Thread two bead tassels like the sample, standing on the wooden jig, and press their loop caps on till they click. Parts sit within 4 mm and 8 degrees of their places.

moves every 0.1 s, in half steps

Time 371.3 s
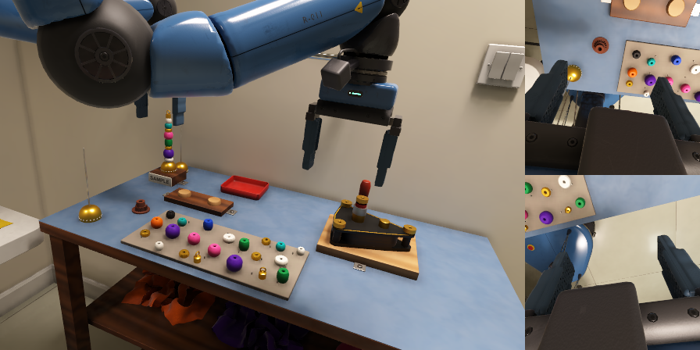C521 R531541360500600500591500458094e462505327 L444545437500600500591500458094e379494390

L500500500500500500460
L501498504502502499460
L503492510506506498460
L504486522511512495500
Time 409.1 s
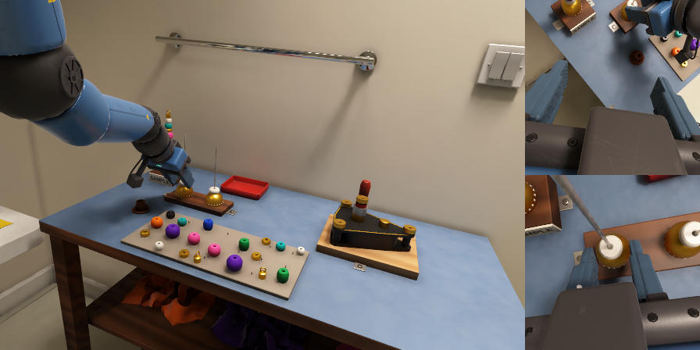C521 R455587444524577560593500463037e438512334 L403543439560577522535500406094e336514354

R499498404
R510498399501500502503
R519500397
R523500399500500500500
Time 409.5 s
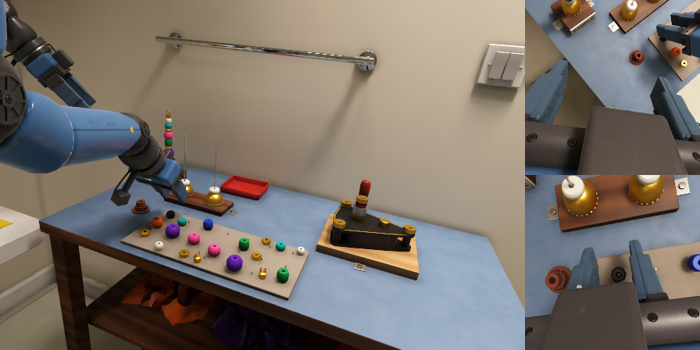C521 R456586422523577560593501463039e437514312 L403543439560577522535500406094e336514354

R523500406
R518500415
R511500437
R507500463
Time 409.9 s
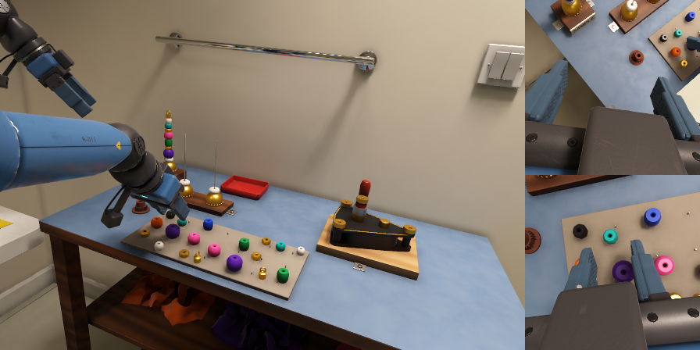C521 R460586404523577560593500464040e434512295 L403543439560577522535500406094e337514354

R504500485
hold
R500500500
R500500500
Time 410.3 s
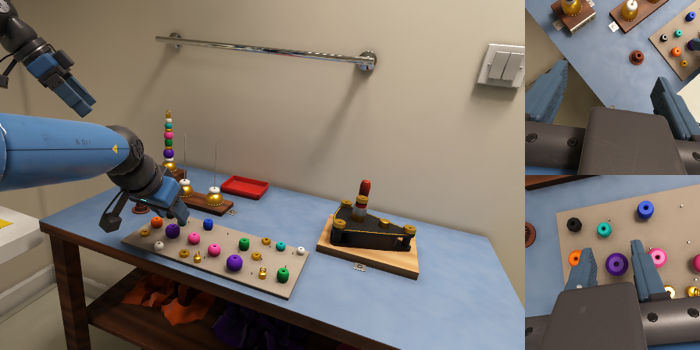C521 R461586402523577560593500463040e433511293 L403543439560577522535500406094e336514354

R500502500
R500514500
R500528500
R500534500
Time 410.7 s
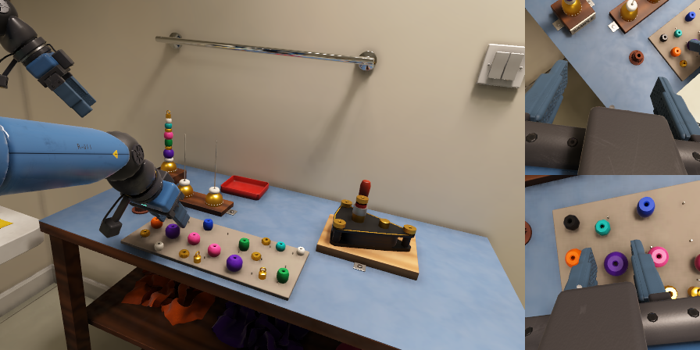C521 R461589402523577560593500463040e434512295 L403543439560577522535500406094e336514354

R500532500
R500520500
R499508498
R499502498
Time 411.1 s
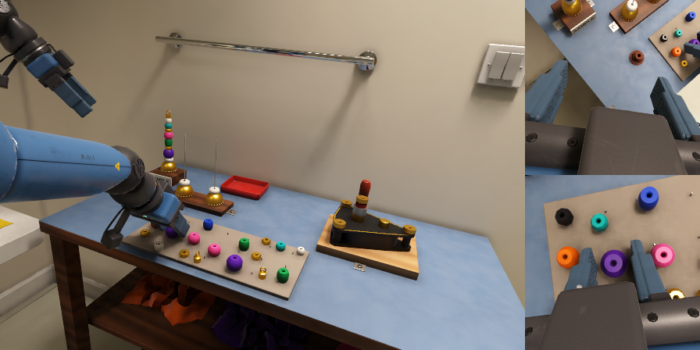C521 R461594402523577560593500463040e434512297 L403543439560577522535500406094e336514354

hold
R500500500500500500460
hold
hold
hold
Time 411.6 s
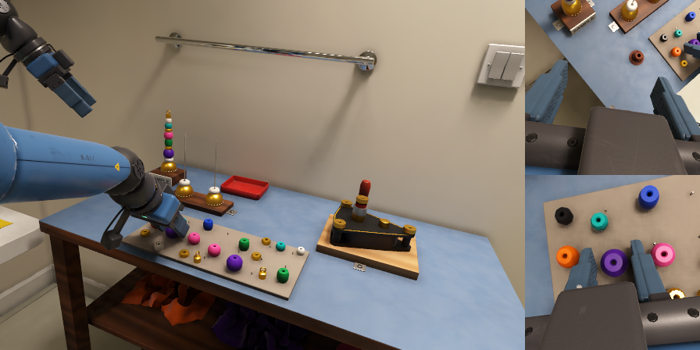C521 R461594402523577560593500463040e434512297 L403543439560577522535500406094e336514354

hold
hold
hold
hold
R504486505
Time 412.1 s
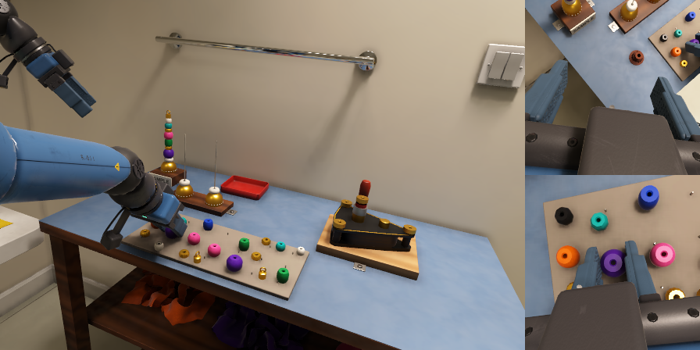C521 R461594402523577560593500463028e434512297 L403543439560577522535500406094e336514354

R507470512
R511448529
R519430546
R522420558
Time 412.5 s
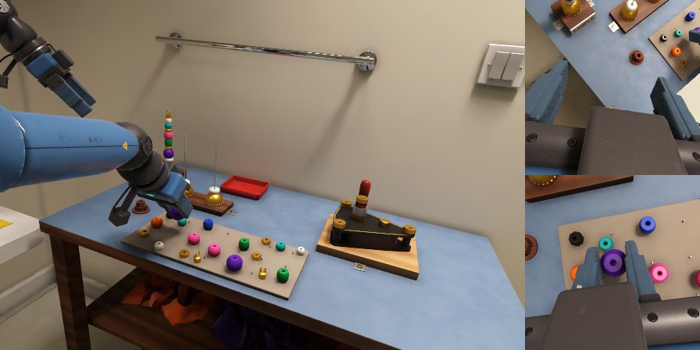C521 R463584408523577560593500463028e434513299 L403543439560577522535500406094e336514354

R524418564
R527418567
R529418568
R529420568
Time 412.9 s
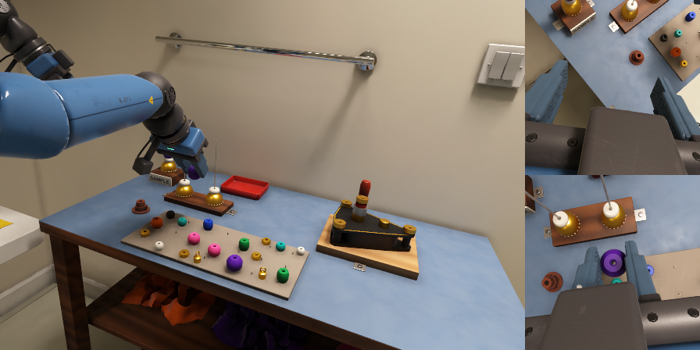C521 R469565422523577560593500463028e436514310 L403543439560577522535500406094e336514354

R528424569
R527430572
R527442567
R520462552
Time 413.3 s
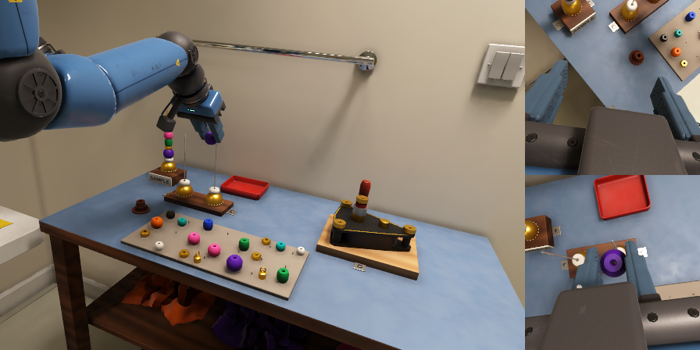C521 R475550438523577560593500463028e440514326 L403543439560577522535500406094e336514354

R515482534
R506494515
hold
R499498498
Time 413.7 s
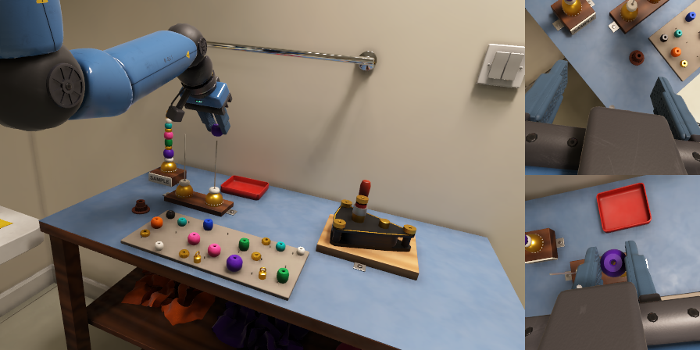C521 R477548442523577560593500463028e442513331 L403543439560577522535500406094e336514354

hold
R500502500
R500510500
R500518500
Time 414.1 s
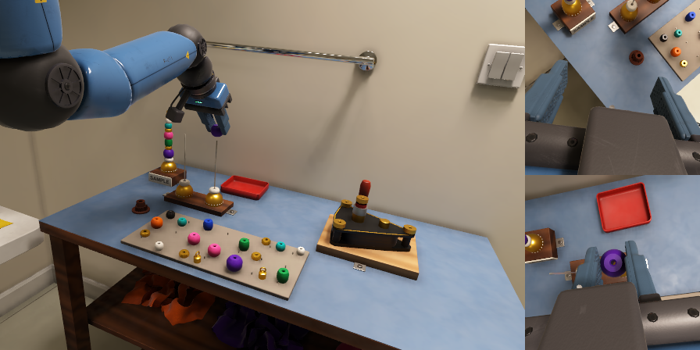C521 R477549442523577560593500463028e442513331 L403543439560577522535500406094e336514354

R500522500
R499526498
R499544498
R500566500
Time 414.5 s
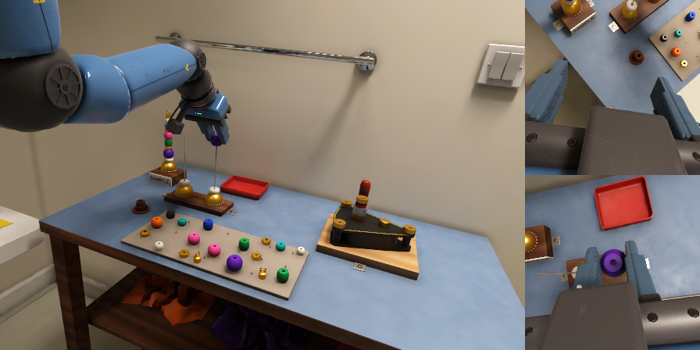C521 R477556442523577560593500463028e442513330 L403543439560577522535500406094e336514354

R500580500
R500584500
R499580498
R499570498
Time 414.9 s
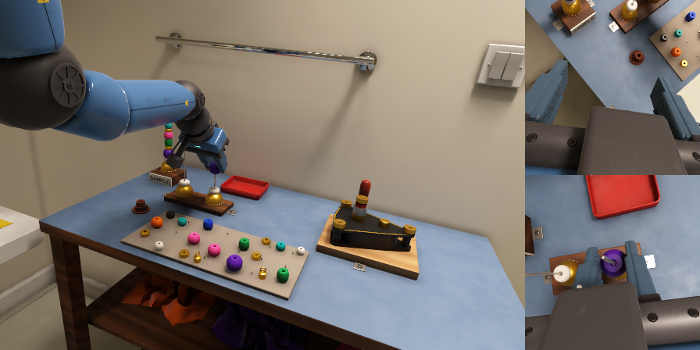C521 R477574442523577560593500463028e442513332 L403543439560577522535500406094e336514354

R499550498
R499532498
R500516500
R500506500500500500512
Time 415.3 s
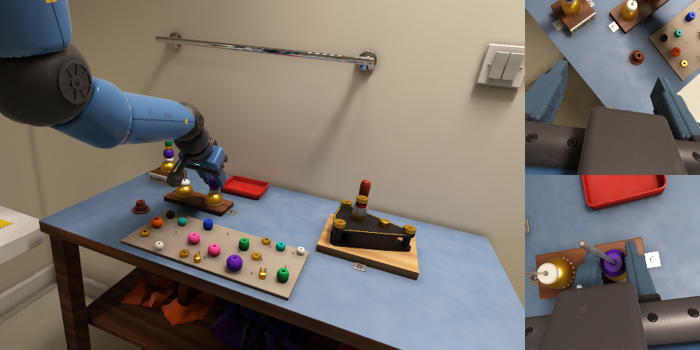C521 R477582442523576560593500463028e443512334 L403543439560577522535500406094e336514354

hold
hold
hold
hold
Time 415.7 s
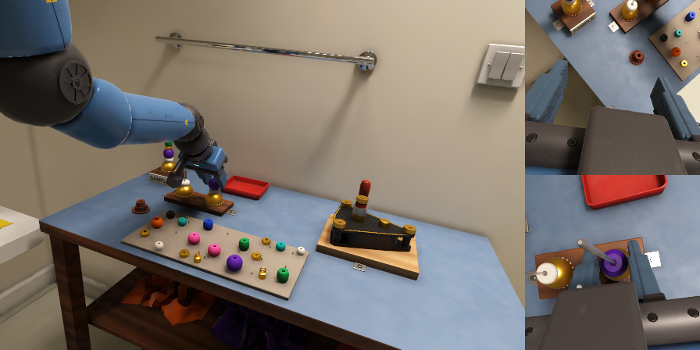C521 R477583442523577560593500463040e443512334 L403543439560577522535500406094e336514354

hold
hold
hold
R496500488
R490500473
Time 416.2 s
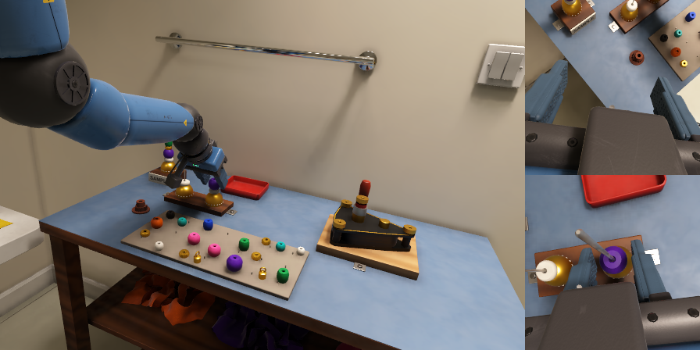C521 R476583441523576560593500463040e442513333 L403543439560577522535500406094e336514354

R483500446
R479500424500496500500
R483502406500492500500
R491502400500490500500
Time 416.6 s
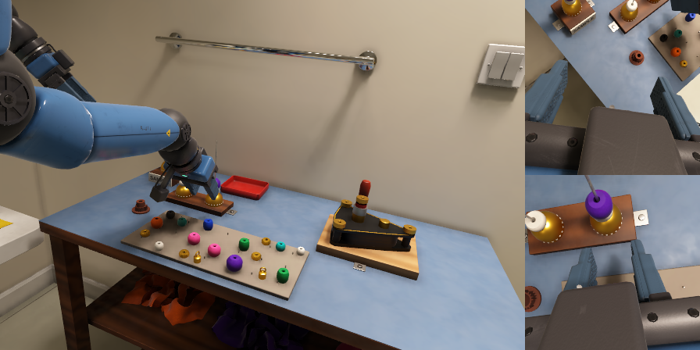C521 R473583423521577561594500467040e438514317 L403543439560577522535500406094e337514354

R506504399500484500500
R518506403500480500500
R530506409500478500500
R539506415499474498500
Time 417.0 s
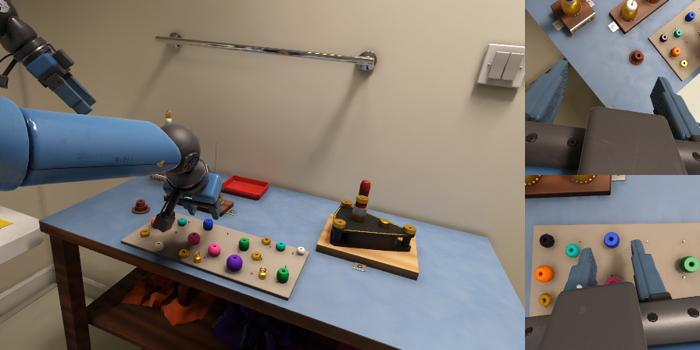C521 R477584401511577563598501482040e429513302 L403543439560577522535500406094e336514354

R550508419499470498500
R556508420500468500500
R556506427500468500500
R553508434499470498500
